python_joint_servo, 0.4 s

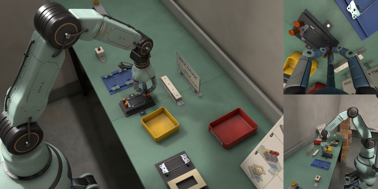R joints -11 23 105 -3 43 -1, 456 92 906, 1 0 -100, 97 24 1, 8, tips 0 -12 146, 10 5 146, -11 6 146. Torso joints 241. Base. Camera 108 -754 1940, 24 61 -76, 89 -45 -8
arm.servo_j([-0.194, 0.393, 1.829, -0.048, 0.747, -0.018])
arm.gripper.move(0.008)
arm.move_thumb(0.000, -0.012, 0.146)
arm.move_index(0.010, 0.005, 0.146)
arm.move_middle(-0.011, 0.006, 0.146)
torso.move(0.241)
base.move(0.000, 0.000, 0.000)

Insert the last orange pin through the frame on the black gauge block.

arm.servo_j([-0.194, 0.398, 1.831, -0.048, 0.741, -0.017])
arm.gripper.move(0.000)
arm.move_thumb(0.000, -0.010, 0.145)
arm.move_index(0.007, 0.003, 0.145)
arm.move_middle(-0.008, 0.004, 0.145)
